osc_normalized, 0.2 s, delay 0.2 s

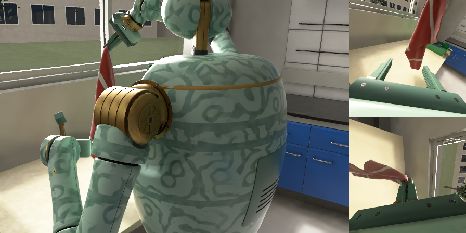R 514 -170 591, 73 16 -67, 64 18 75, 3. L 397 80 321, 63 -73 -27, -76 -65 0, 80. Base. Camera -388 700 684, 55 -79 -27, -82 -58 3

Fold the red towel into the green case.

[0.000, 0.000, 0.006, -0.005, 0.002, -0.006, 1.00, 0.000, 0.000, 0.000, 0.000, 0.000, 0.000, -0.45, 0.000, 0.000, 0.000]
